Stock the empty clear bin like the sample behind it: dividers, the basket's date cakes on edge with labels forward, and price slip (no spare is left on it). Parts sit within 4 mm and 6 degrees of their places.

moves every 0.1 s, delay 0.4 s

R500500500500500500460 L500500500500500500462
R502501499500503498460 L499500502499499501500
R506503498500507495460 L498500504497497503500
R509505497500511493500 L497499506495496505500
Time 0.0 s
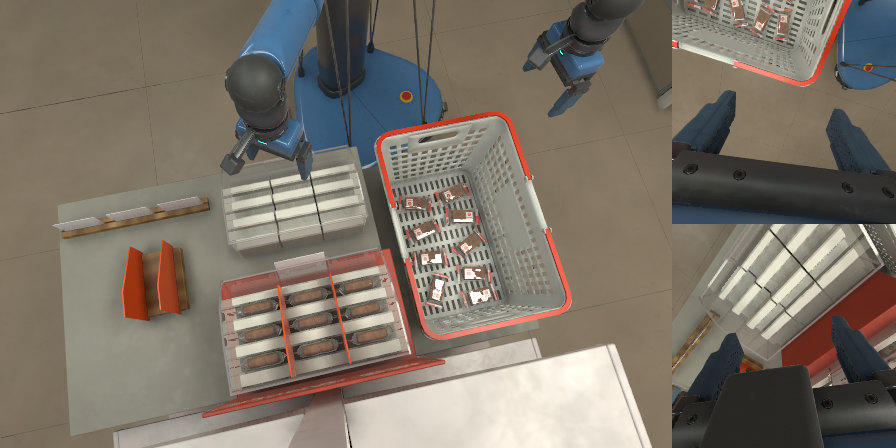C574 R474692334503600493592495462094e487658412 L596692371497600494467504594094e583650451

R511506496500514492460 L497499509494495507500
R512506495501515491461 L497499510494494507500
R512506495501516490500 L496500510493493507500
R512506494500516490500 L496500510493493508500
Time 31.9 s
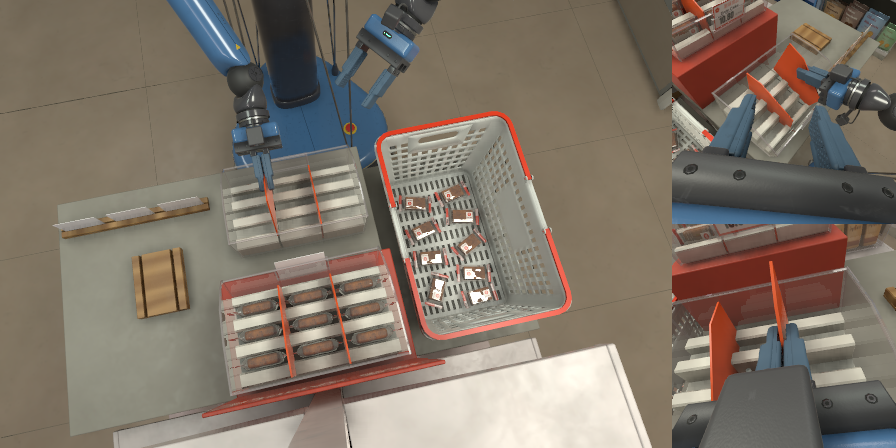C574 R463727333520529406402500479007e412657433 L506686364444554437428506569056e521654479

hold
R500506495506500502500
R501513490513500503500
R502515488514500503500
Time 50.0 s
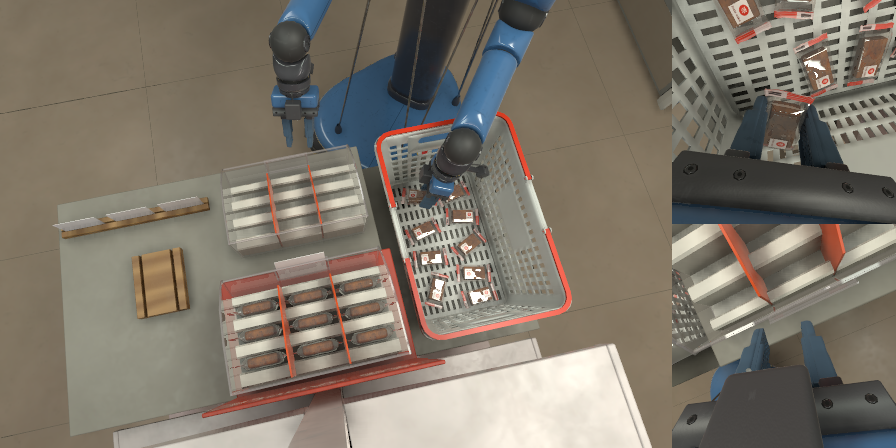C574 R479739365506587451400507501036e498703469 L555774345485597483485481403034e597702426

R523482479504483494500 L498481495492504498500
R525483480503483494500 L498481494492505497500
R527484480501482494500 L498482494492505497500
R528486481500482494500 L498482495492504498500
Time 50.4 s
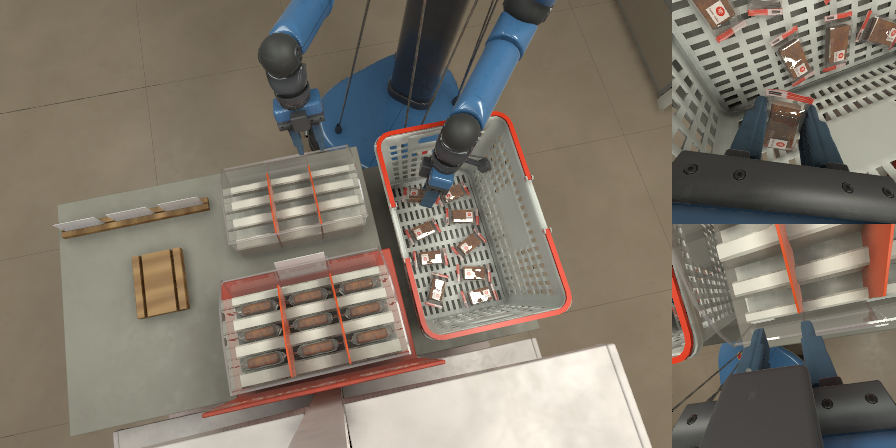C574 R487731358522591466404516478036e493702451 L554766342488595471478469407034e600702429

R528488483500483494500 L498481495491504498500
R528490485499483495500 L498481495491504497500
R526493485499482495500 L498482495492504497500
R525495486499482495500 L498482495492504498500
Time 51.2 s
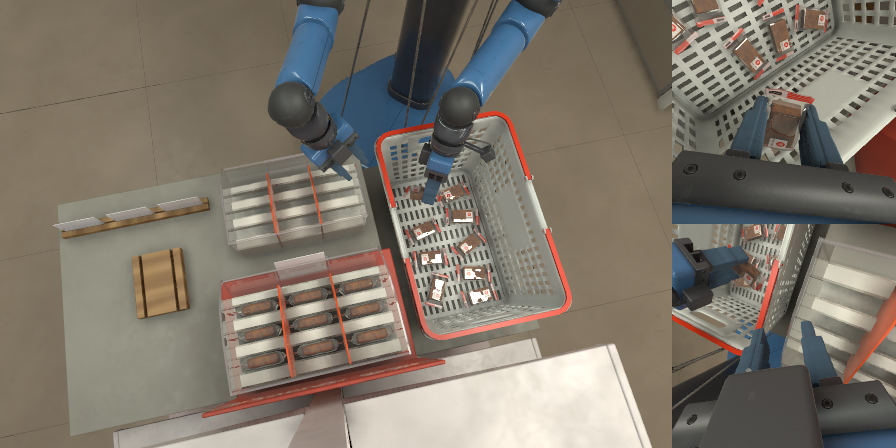C574 R510719342550586491433531433036e491693423 L553749338490586450463450422034e604701433

R518499487502482496500 L498483496493504498500
R519498487502483496500 L498485496493503498500
R521498489502484496500 L498486497494503498500
R521499492501486496500 L499487498495503498500
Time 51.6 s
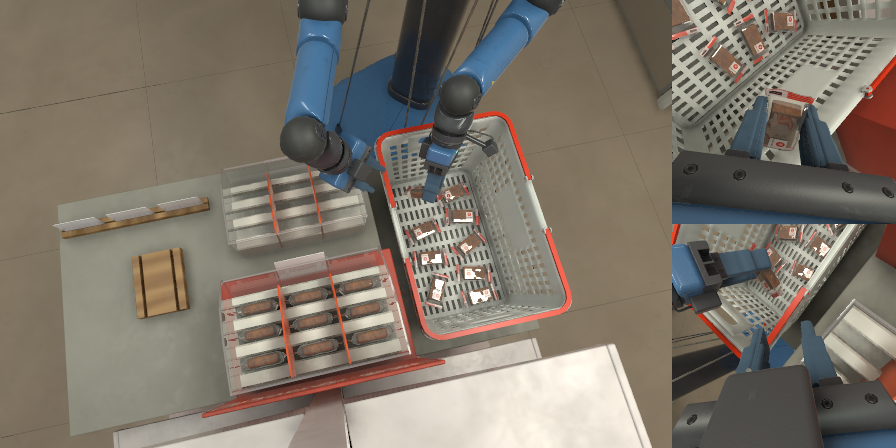C574 R521718335557582508459536416036e493682407 L551739335489578438455441433034e607700434

R519507500501492498500 L499489498495502499500
R516515506 L499491498496502499500
R509512505500500500500 L499494499
L500498500499500500500
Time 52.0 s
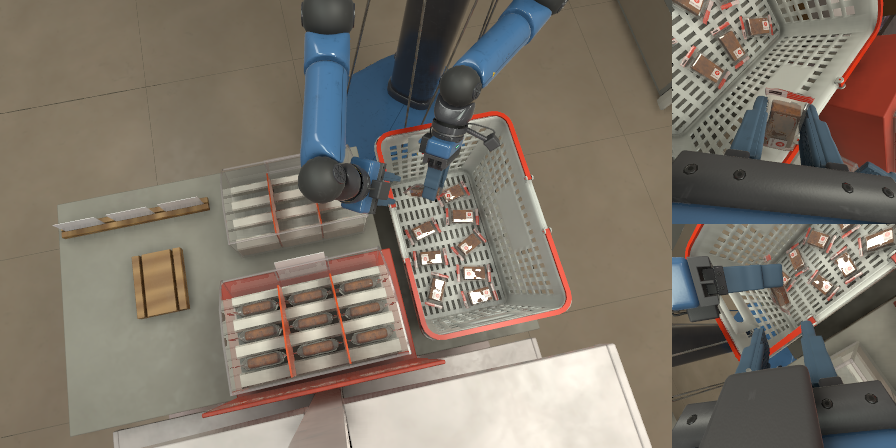C574 R529718330558578524482541411036e496672396 L551734334489573432450437440034e608700434

hold
R500500500
L500500500
hold
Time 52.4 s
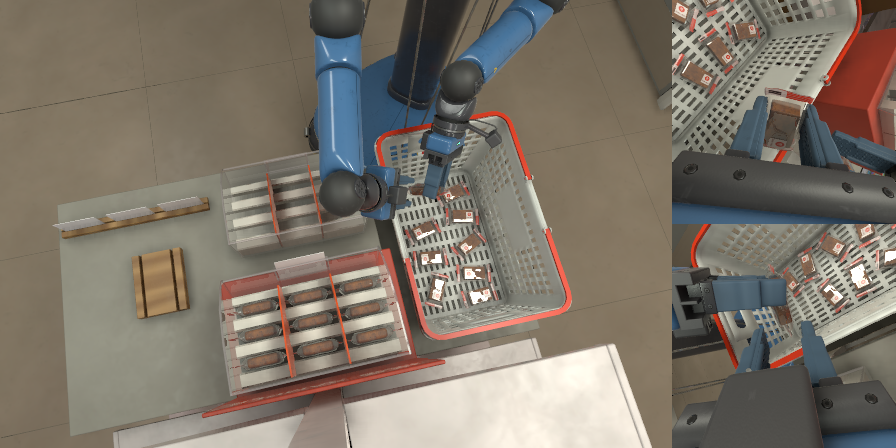C574 R535722331557577529490542410036e499668393 L550730333488569429448435445034e609699435

hold
hold
hold
hold
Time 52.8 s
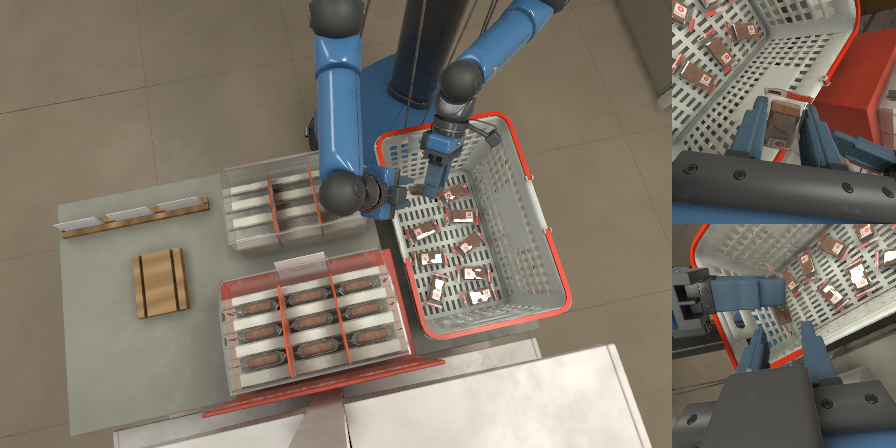C574 R535722331557577529489542410036e499668394 L550730333488569429448434445034e609699435

R505508502497499498500
R510515504494499497500
R512516505495499498500
R511514505497499499500
R509512504499500499500
R507510503
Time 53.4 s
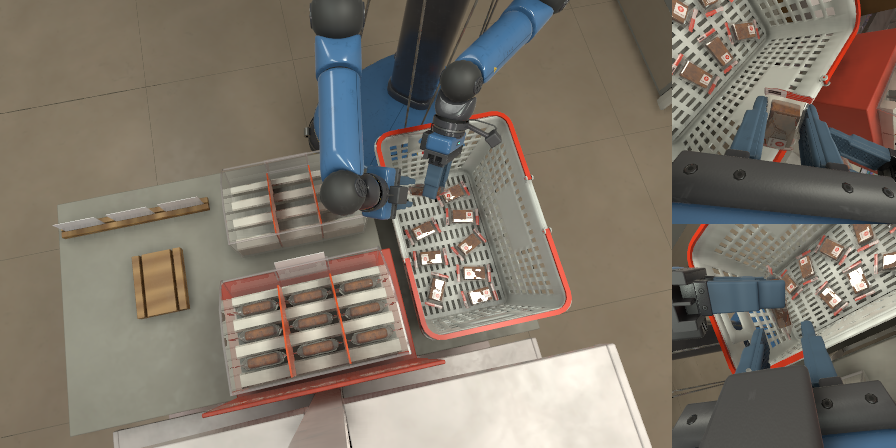C574 R537725332558576527491540409036e499669394 L550730333488569429448434445034e609699435

hold
R501501501
R500500500500500500476
hold
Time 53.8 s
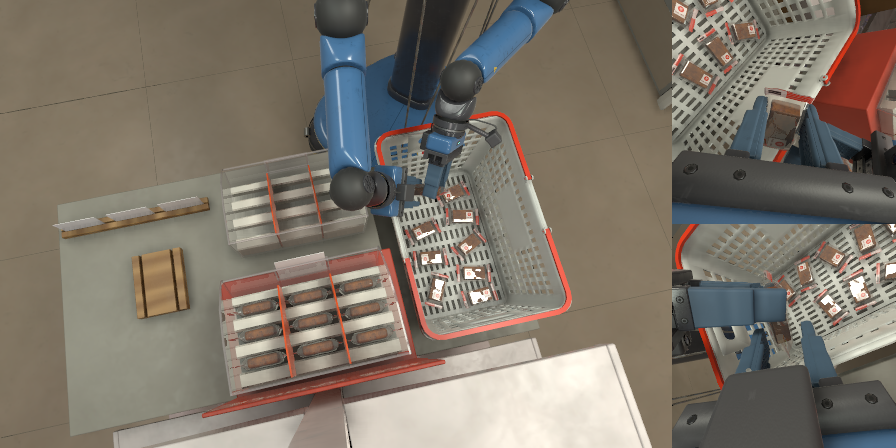C574 R541731334560576525492536407036e501673398 L550730333488569429448434445034e609699435

R500499500
hold
hold
hold
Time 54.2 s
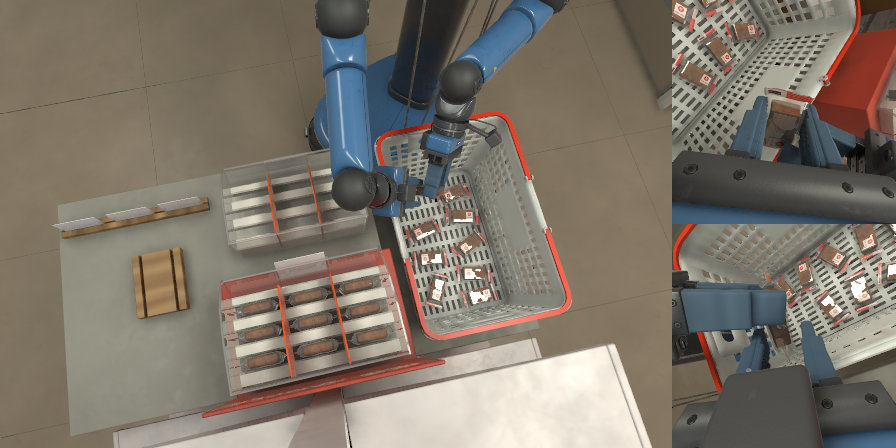C574 R542732334560576525492536407035e501674398 L550730333488569429448434445034e609699435

hold
hold
L500500501500500500521
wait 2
L500499500
hold
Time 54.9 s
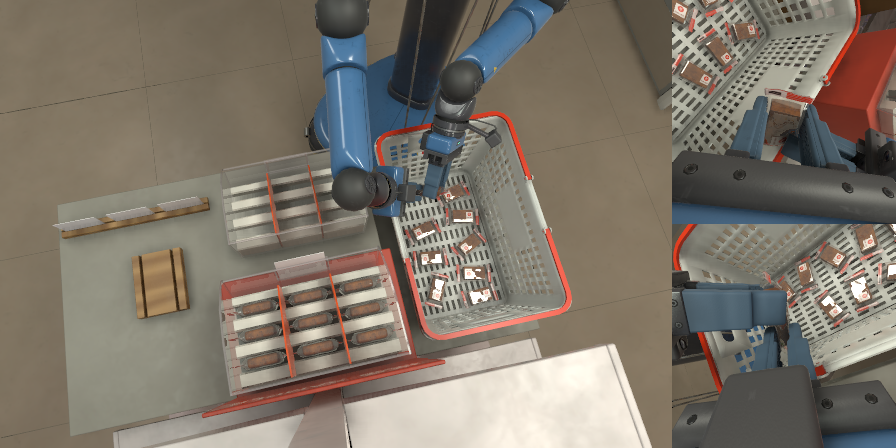C574 R542731334560576525492536407013e501674398 L550730333488569429448434445034e609699435

hold
L500499501
L502490510
L504479522
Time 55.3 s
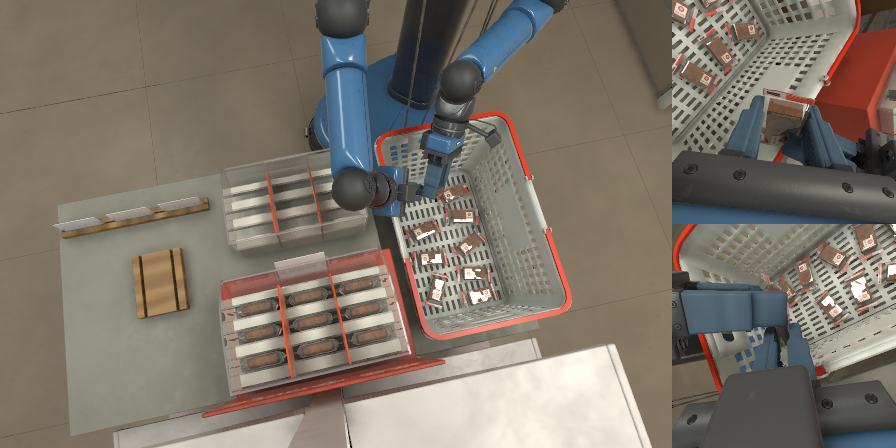C574 R542731334560576525492536407013e501674398 L550730333488569429448434445054e609699435

R496497504497500502500 L506475527500497501500
R491493509493499504500 L508477525500494503500
R487490514490498505500 L507487516500490506500
R484488517488498506500 L506497505500486508500
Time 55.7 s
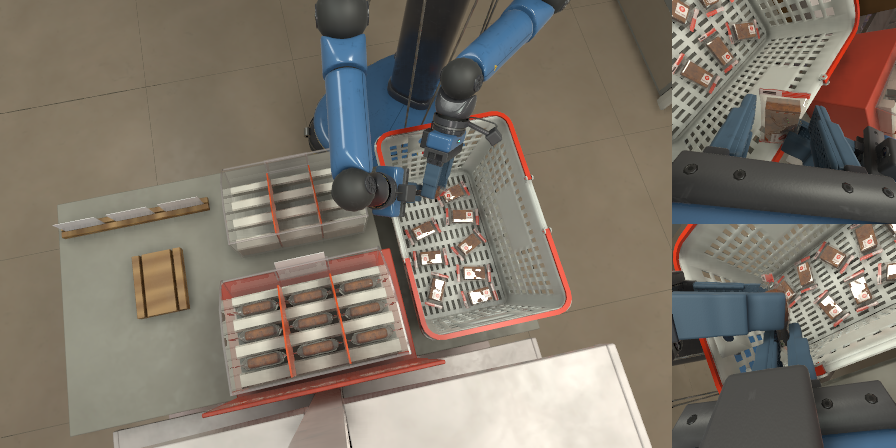C574 R542732334560576525492536407012e501674398 L551728334488569429448434445055e610699435

R483488517488498507500 L506503500499484508500
R482488515488498507500 L506505499499484509500
R483488514487498507500 L506505498499484509500
R483488515487498508500 L505505498499484509500
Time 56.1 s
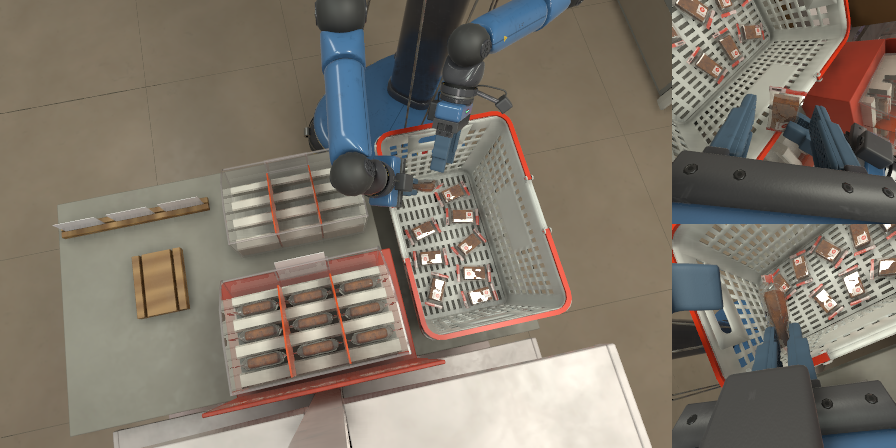C574 R537728338554582516492524403012e500685410 L554719345492568427459431440055e619696437

R481488515488498508500 L505505498499484509500
R479489515488498508500 L505506498498485509500
R476491513488498509500 L505506498498485509500
R473492511489497509500 L505506498498484509500
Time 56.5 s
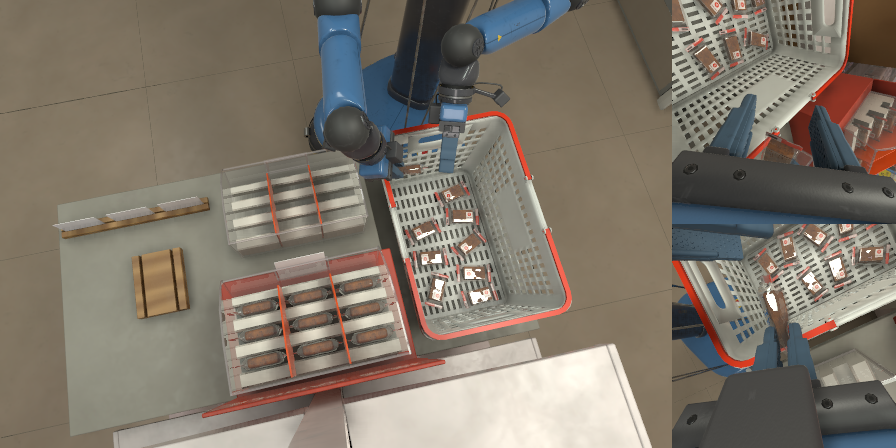C574 R530723344546589502493506400012e499691420 L556721344500567426481427434055e619697435

R467495508490496510500 L505506498498484509500
R462498504492495511500 L505507498499485509500
R460501500495494512500 L505507498498485509500
R461504498498494513500 L505507498498484509500
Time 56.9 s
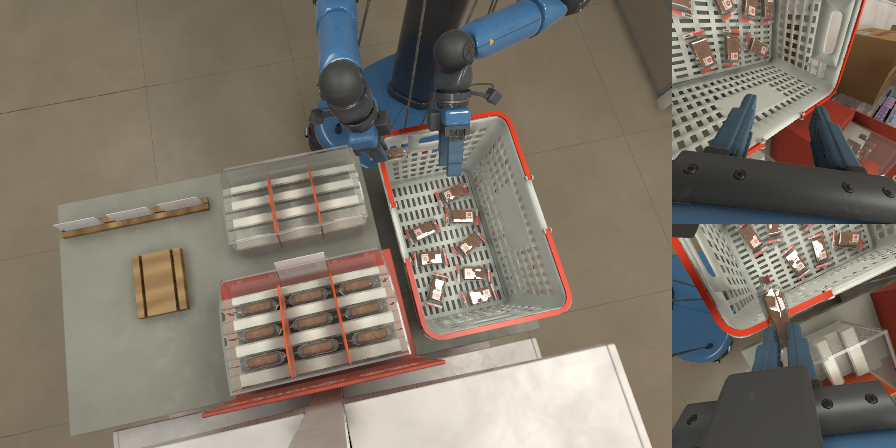C574 R521719350534593486496486401012e498697432 L558724343508565425508424435055e618697433

R467506496500494512500 L505507498498484509500
R475508495503494511500 L505508498498484509500
R485511494504496509500 L505508499498485509500
R494511493504497506500 L505508499498485508500
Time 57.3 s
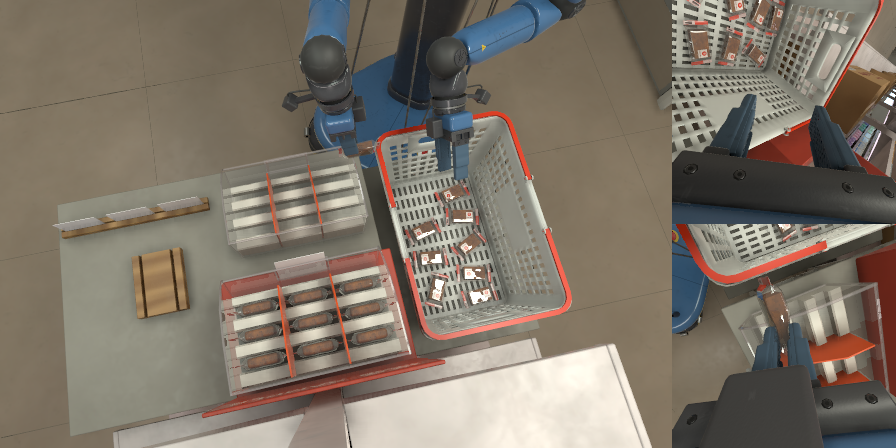C574 R502718352518595476509474404012e495699437 L561727342519565426536426444055e615699431

R498507495503498504500 L504508499499484508500
L504508500499484508500
R500500500 L504508500498484508500
L505508500498484508500
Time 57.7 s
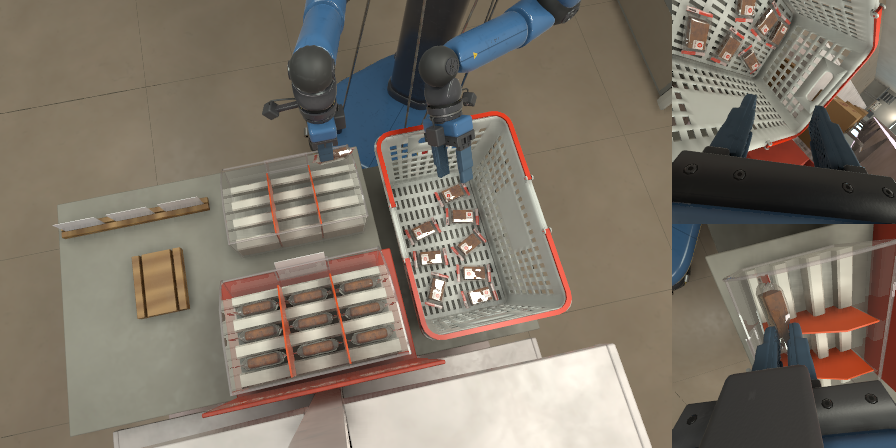C574 R493722350506598481520480404012e494697433 L563731342527565429558431458055e612700429

L505508501499483508500
L504508501499483507500
L503508501499484507500
L503508502499484507500
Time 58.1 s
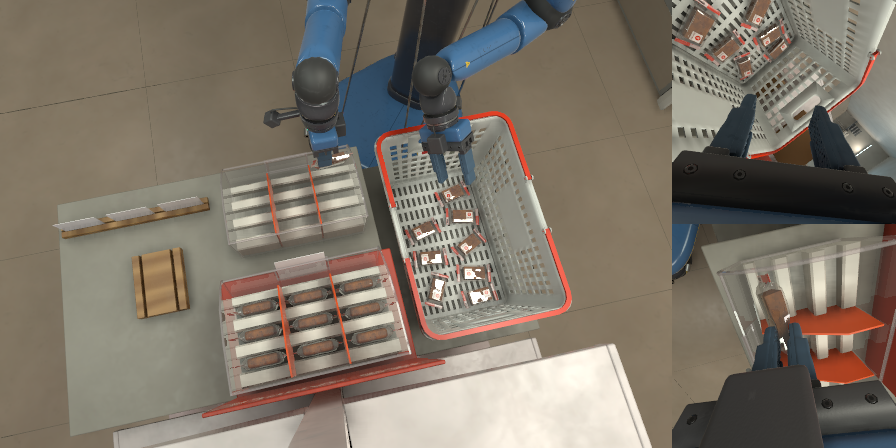C574 R493723349504598483522482404012e495697432 L565734341535567435573437474055e608701427

L504507502499484507500
L503507502498484507500
L503507503498483507500
L503507503499483507500
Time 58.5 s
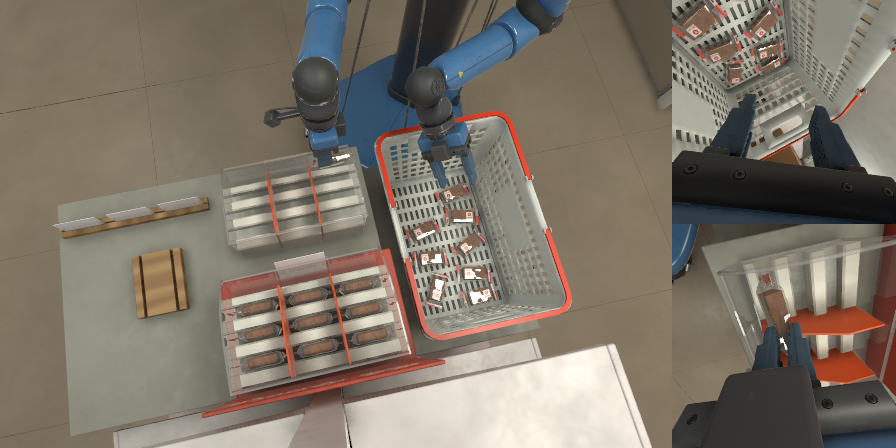C574 R493723349504598482521482404012e495697432 L567738342543571444585447499055e603702424

L502507503499483507500
L502507503499483506500
L502507503498484506500
L502507503498484506500
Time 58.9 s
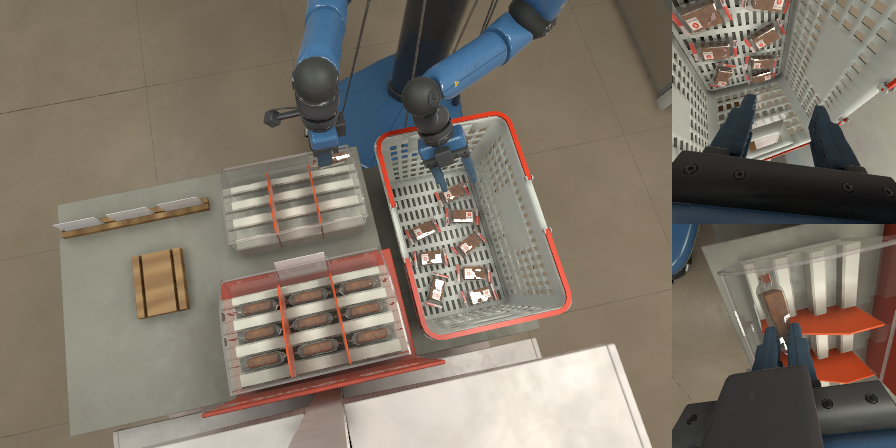C574 R493723349504598482521482404012e495697432 L568742343549574454587457522055e600703422

L502507504498483506500
L502507504498483507500
L501507503498483507500
L501507503497483506500
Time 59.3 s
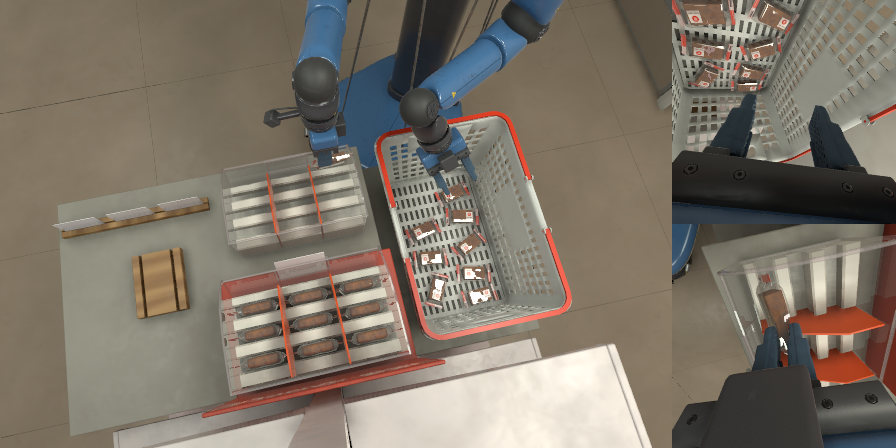C574 R493723349504598482521482404012e495697432 L569745344552578465582466545055e596703419

L501507504497483505500
L501507504498483506500
L500507503497484506500
L500508503497484506500
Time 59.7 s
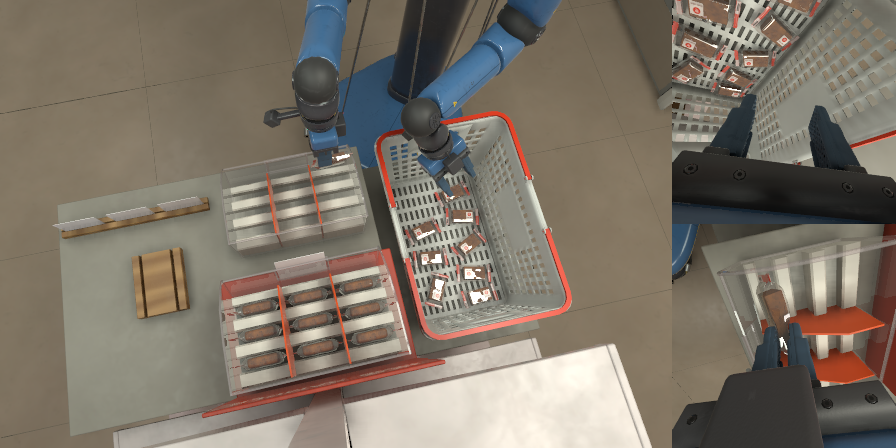C574 R493723349504598482521482404012e495697432 L570748345551582475572475564055e595703418

L501509503497483506500
L501509503497483506500
L500508503497483505500
L499509504497483505500
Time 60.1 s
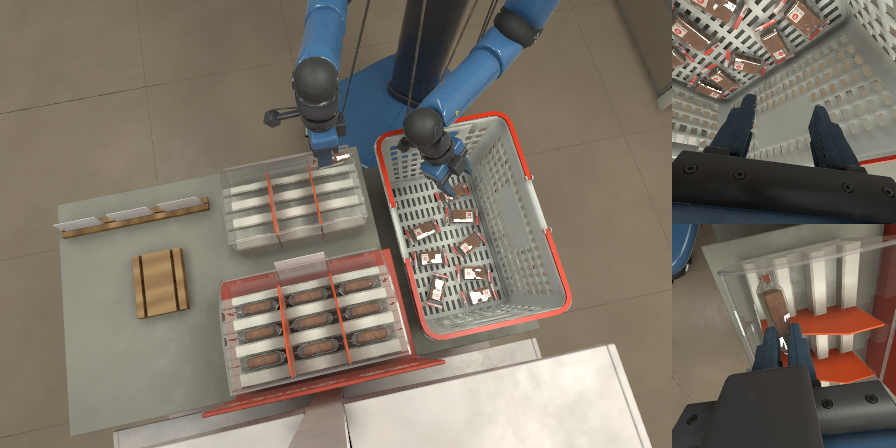C574 R493723349504598482521482404012e495697432 L570751347550585484555483582055e593703417

L499510504498483506500
L500510503498483506500
L500510502497484506500
L499511503497484506500
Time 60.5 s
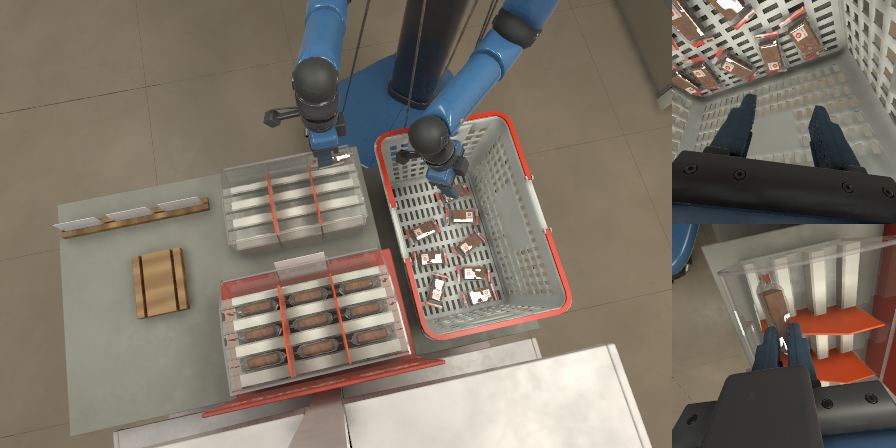C574 R493723349504598482521482404012e495697432 L570755348545589493532492594055e593703416

L499512504498483506500
L499512503498483506500
L498512502498483506500
L498514503498483506500
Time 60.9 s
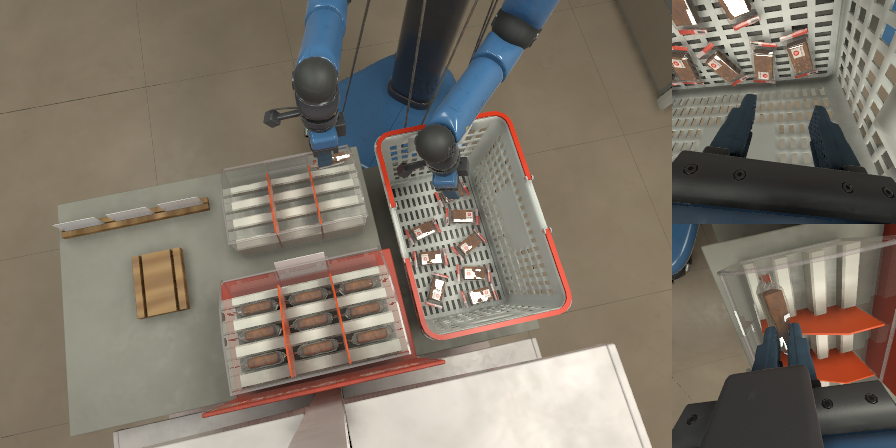C574 R493723349504598482521482404012e495697432 L570760349538593500507497600055e592703416

L499516503498484505500
L499517502498486505500
L501520502499490504500
L503523503500495502500
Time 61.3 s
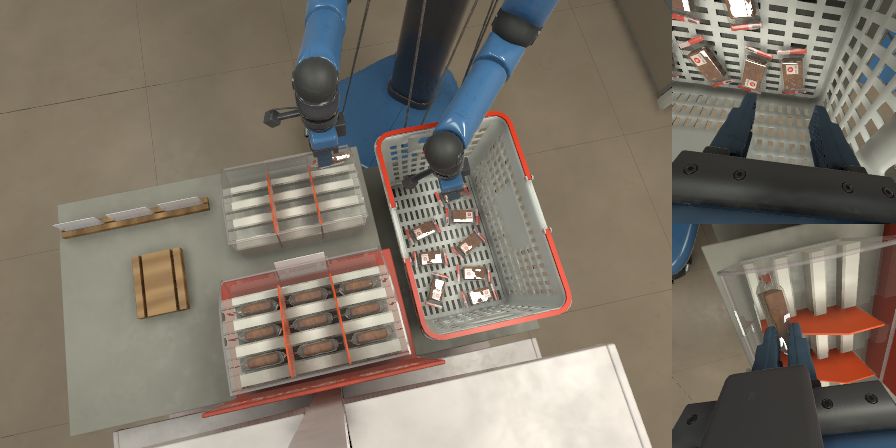C574 R493723349504598482521482404012e495697432 L569766351527596506478500597055e593703417

L502516502500498501500
L501506500
hold
hold
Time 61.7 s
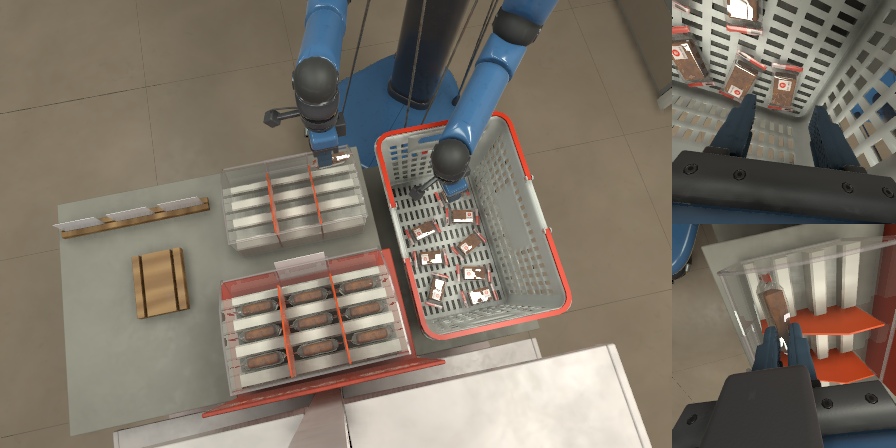C574 R493723349504598482521482404012e495697432 L569775352520598509460500592055e593703417

hold
hold
hold
hold
hold
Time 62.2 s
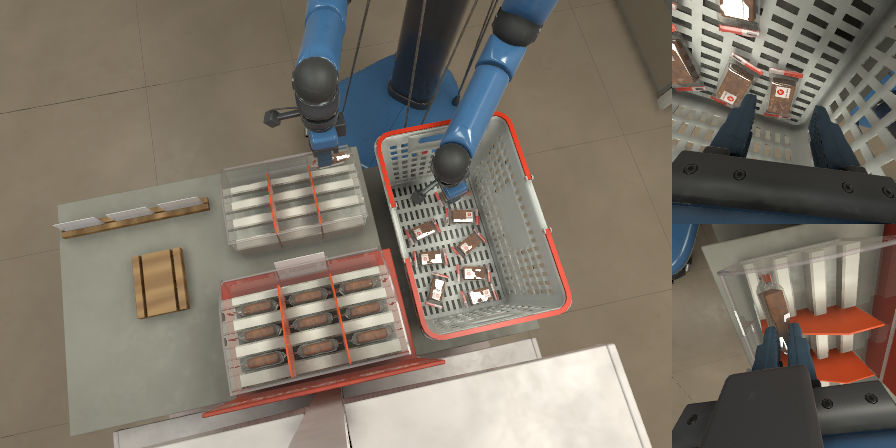C574 R493723349504598482521482404012e495697432 L570778352519598509459500591055e593703417

hold
R500514499499500500500 L503511501499500500494
R500528499 L506523502
R500535500 L507529503
R500536500 L507528503
R500531500 L506524503
R500525501 L505520502
R500519501 L503515501
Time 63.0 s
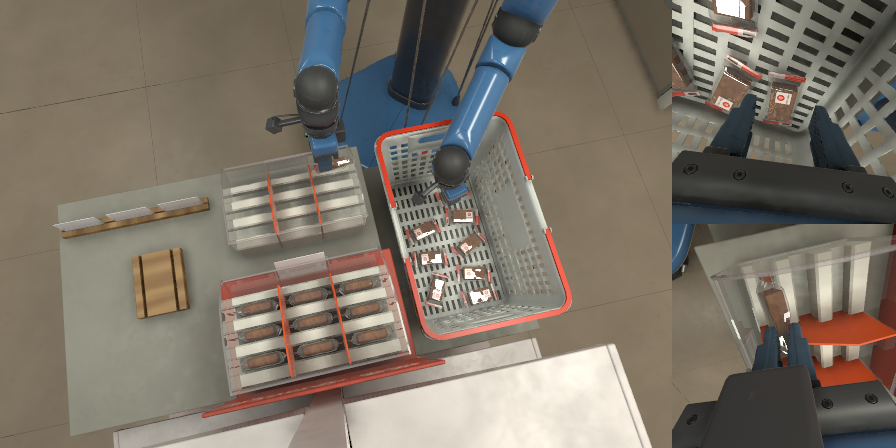C574 R493734348504598482521481404012e495698436 L572786353519598508459500591049e593703417

R500514501 L502511501
R500510501 L501506501
R500508501
R500504501
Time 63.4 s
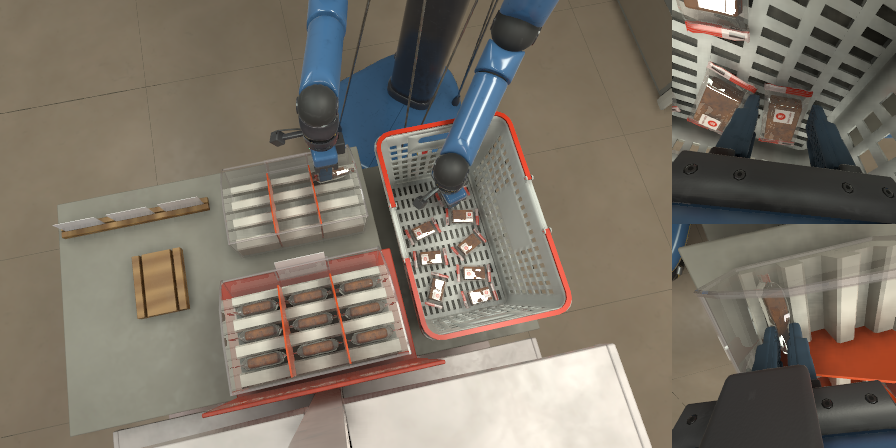C574 R493745349504598482521482404012e495699438 L574795354519598508459500591049e592703415

hold
hold
R500499500500500500511 L500500500500500500485
hold
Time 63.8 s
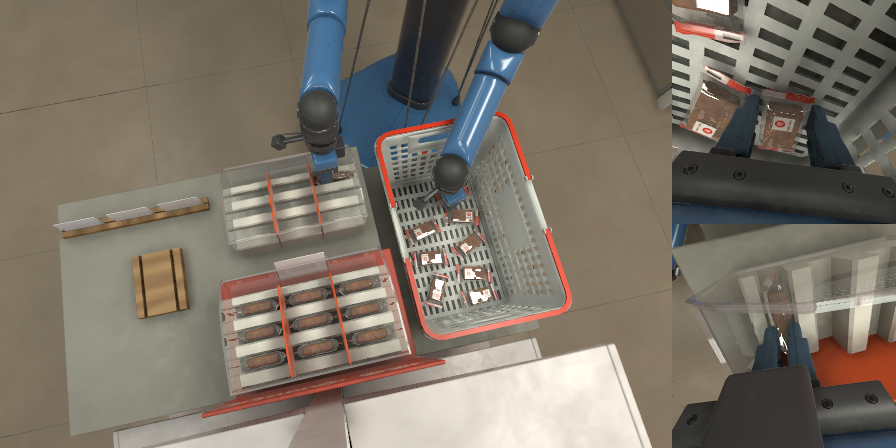C574 R493749349504598482521481404012e495699439 L574797354519598508459501591049e592703415

R500500500
hold
hold
hold
hold
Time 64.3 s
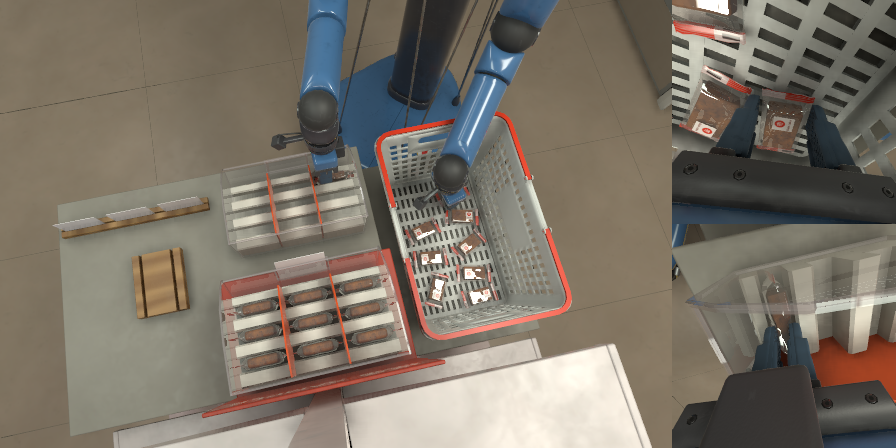C574 R493749349504598482521481404012e495699439 L574797354519598508459501591049e592703415

hold
hold
hold
R500494501 L500486500
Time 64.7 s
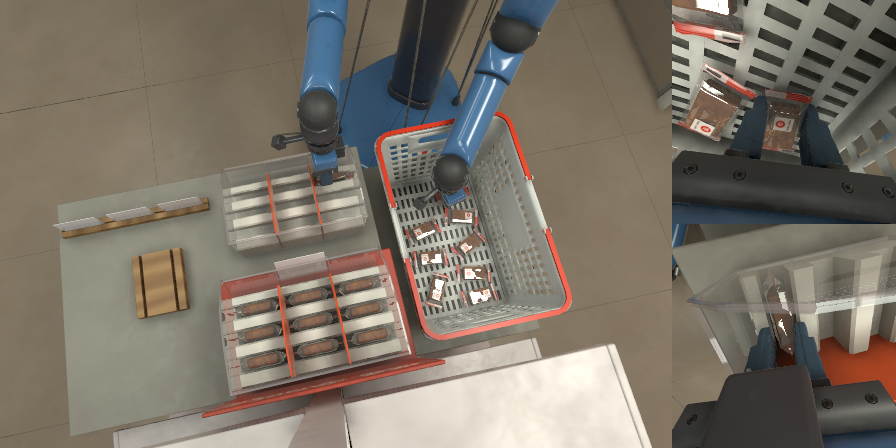C574 R493749349504598482521481404023e495700439 L574797354519598508459501591035e592703415

R500488502 L500472500500501500500
R499482504 L498464497496504498500
R500477503501500499500 L496460495492507496500
R503472494505501497500 L495462493490509495500
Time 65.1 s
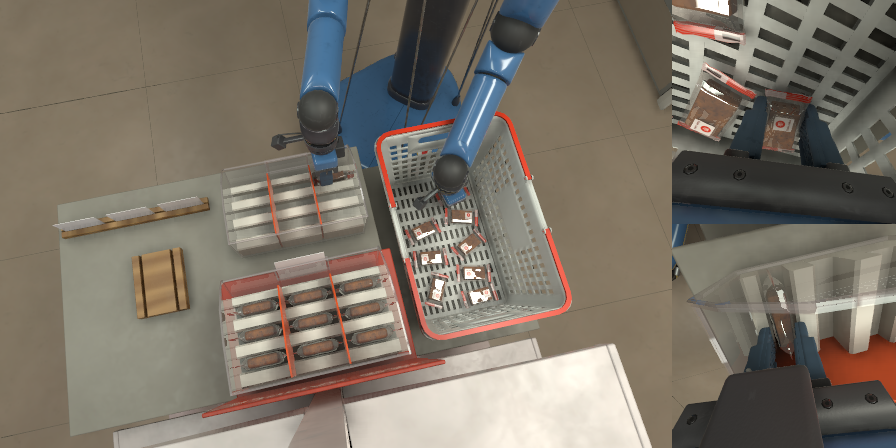C574 R493748349504598482521481404023e495700439 L574795354519598508459500591035e592703416

R507470483510502494513 L494467491488510495500
R511473474512503493500 L492470489488511494500
R515477468511503493500 L491470489488511494500
R521479467509504493500 L489471489487511494500
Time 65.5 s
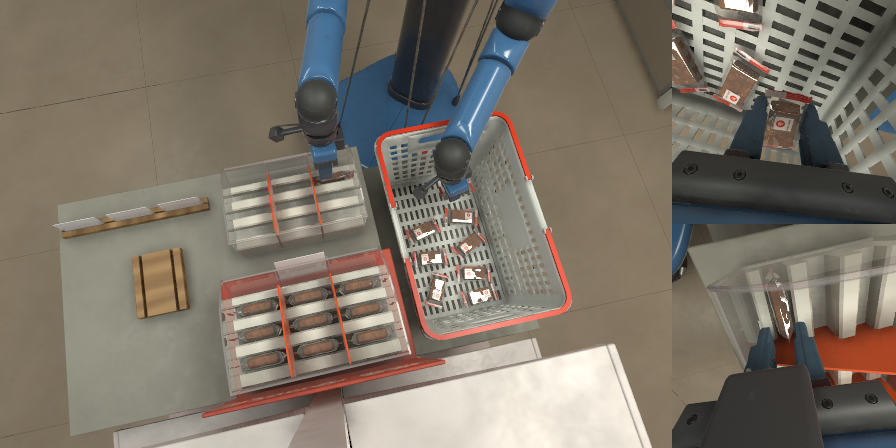C574 R493740350505598483521482404023e495699439 L573780353523597498466510594035e595703421

R525480469507505493500 L489471490487510494500
R529482473506505493500 L487472491488510494500
R533483475505506494500 L486473490488511493500
R537485480505507495500 L485474489488511493500
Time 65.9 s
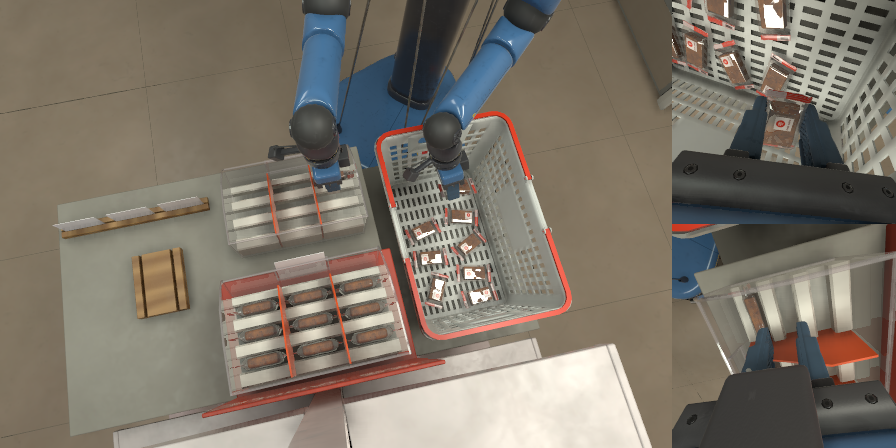C574 R500728336516599500514498401036e494687414 L569765347530591473486532594035e600702425

R540485486506508495500 L484474489488510493500
R541484494508507495500 L482475489488510493500
R542483500510505496500 L481475490488510493500
R541483504512503496500 L481475490487510493500
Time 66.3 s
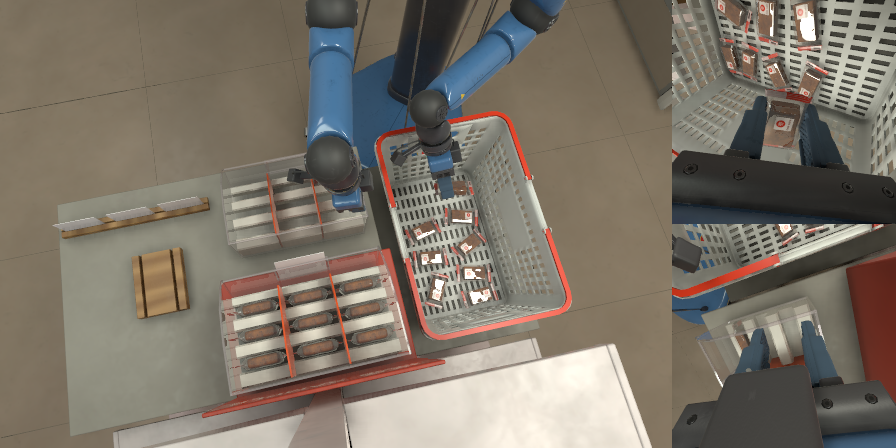C574 R514720325525597508505507400036e498675400 L563753343533581452505550587035e603702424

R540484505513502496500 L481476490487510493500
R536489504512501496500 L482478491489510494500
R530497504509501497500 L483479492490509494500
R520508505505501498500 L486482494491507495500
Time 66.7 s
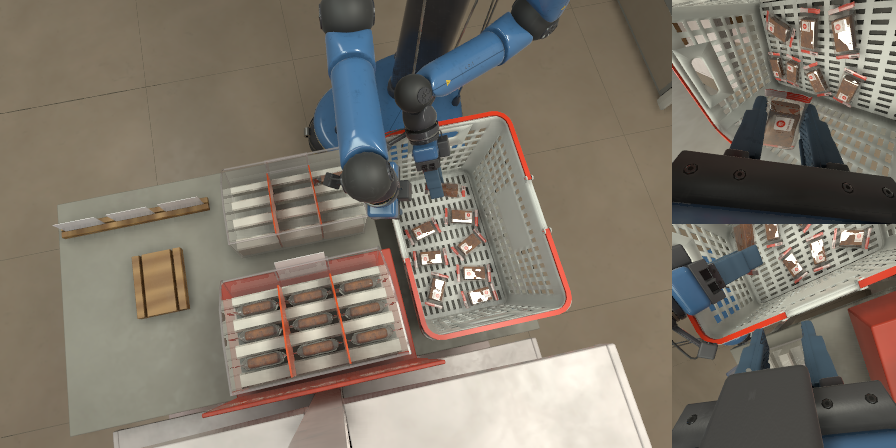C574 R531714324531593518498519402036e503668394 L555743339533569435522561576035e602702422

R511514506 L489487495493505496500
R504510504 L494493498496503498500
R501503501
hold
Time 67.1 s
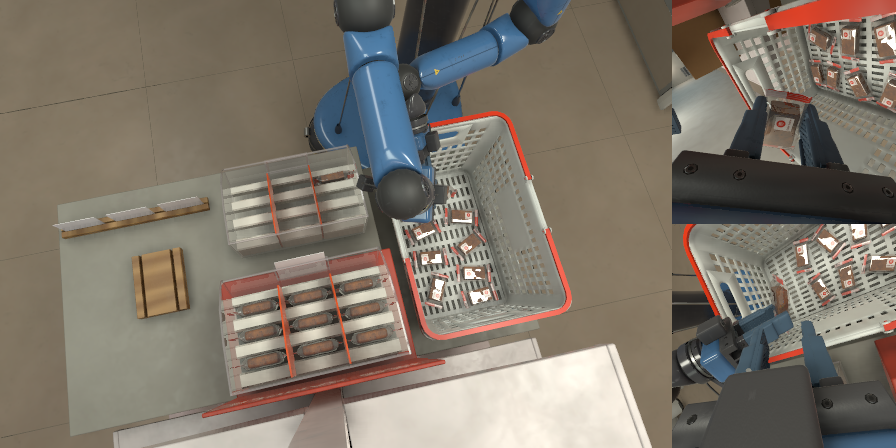C574 R546711326536588532498535406036e510656386 L548733335528553420538570560035e601703420

hold
R500500500
hold
hold
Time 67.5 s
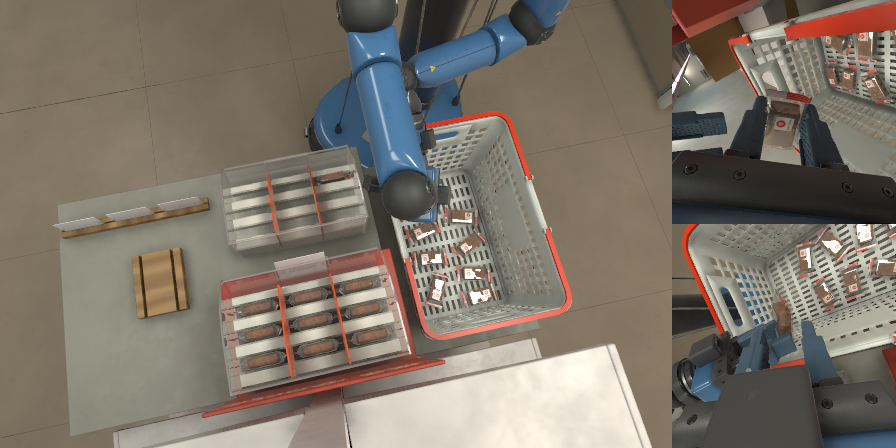C574 R547715328536587532498536407036e511656387 L545731334527549417542572555035e601703419

hold
R504509502501501502500
R507517504503502503500
R508519505503502503500
R507516505502502502500
R505514505
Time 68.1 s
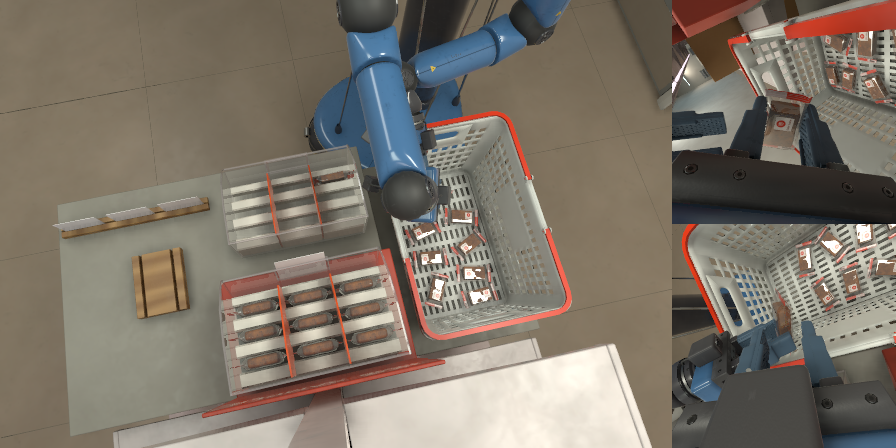C574 R547715328536587532498535407036e511656387 L546731334527549417542572555035e601703419

R504510504
R502505502
hold
R500500500
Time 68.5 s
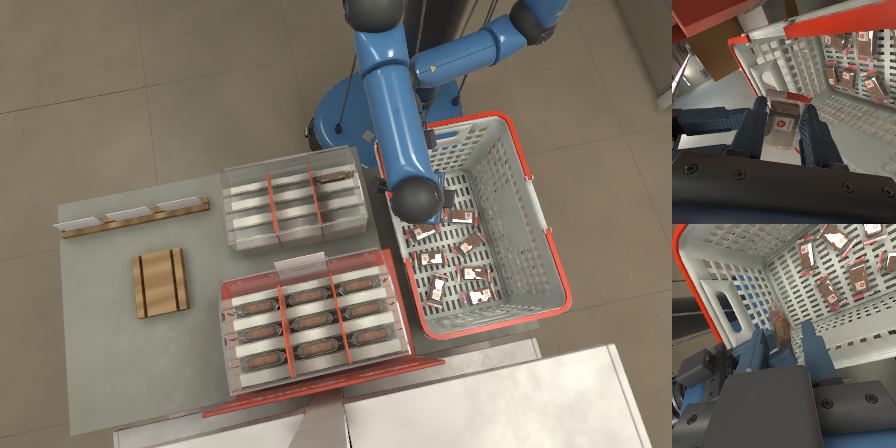C574 R551723330534587535493539408036e514652385 L546731334527549417542572556035e601703419

R500500500500500500476
hold
hold
hold
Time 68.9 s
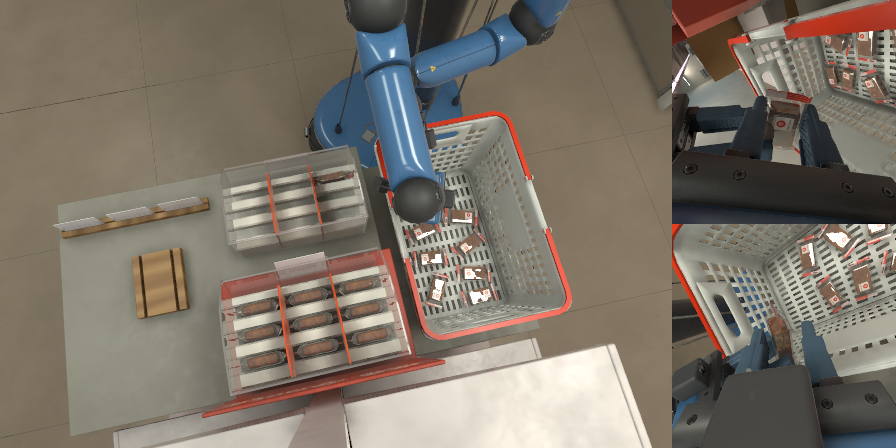C574 R551725331534588535493539408036e515652385 L546731334527549417542572556035e601703419

hold
hold
hold
hold
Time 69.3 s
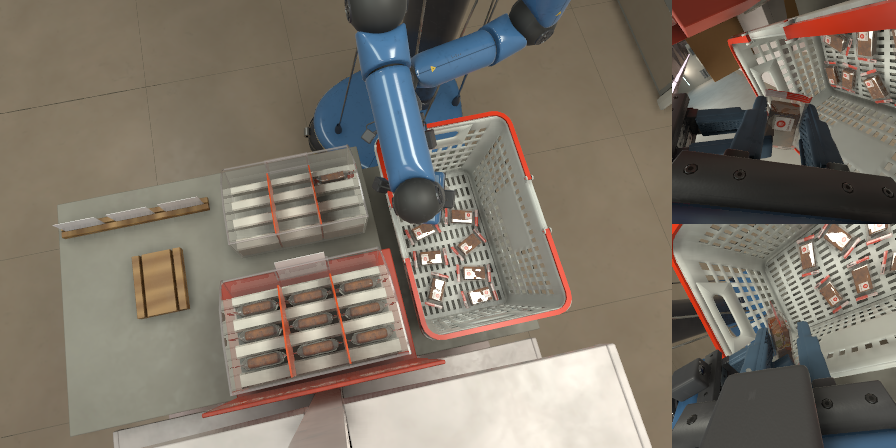C574 R551726331534587535493539408015e515652385 L546731334527549417542572555035e601703419

hold
hold
hold
hold
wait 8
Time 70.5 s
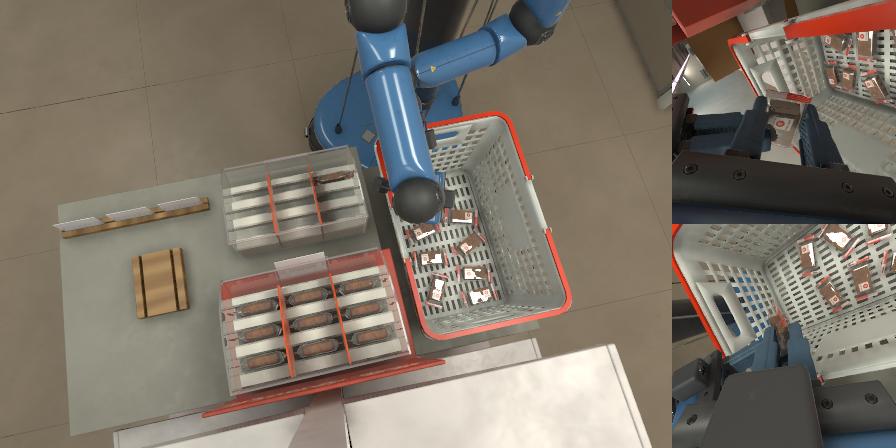C574 R551726331534587535493539408013e515652385 L546731334527549417542572555035e601703419

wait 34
L500500500500500500521
hold
hold
hold
hold
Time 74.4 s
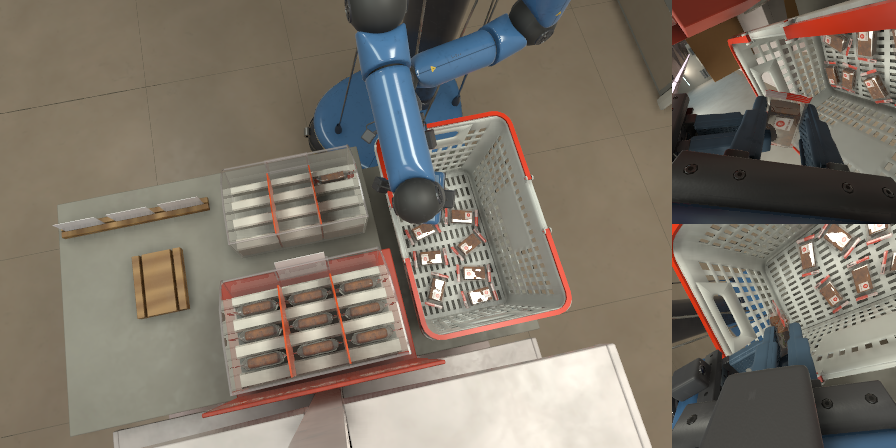C574 R551726331534587535493539408013e515652385 L546731334527549417542572555035e601703419

hold
L500499502
L496492514
R499499500 L492484527
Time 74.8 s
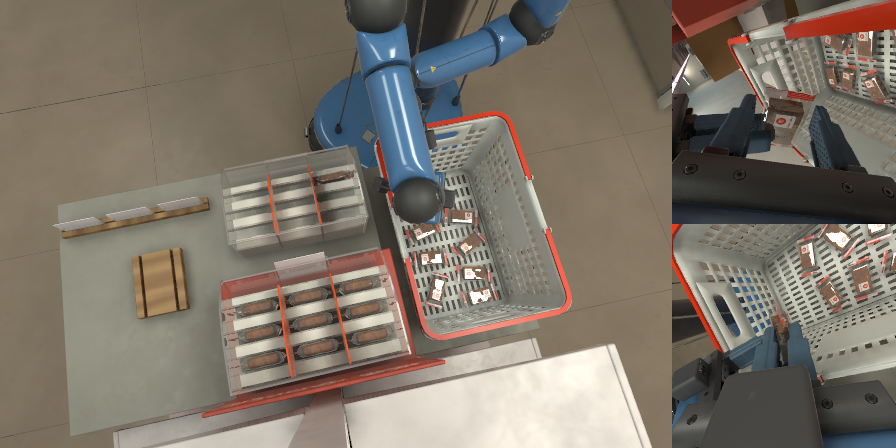C574 R551726331534587535493539408013e515652385 L546731334527549417542572556056e601703419

R493491496498499502500 L493490522503505497500
R484482491495498504500 L497501509506511494500
R476475487494497506500 L499507501507514492500
R470471484492496507500 L500509498507514491500
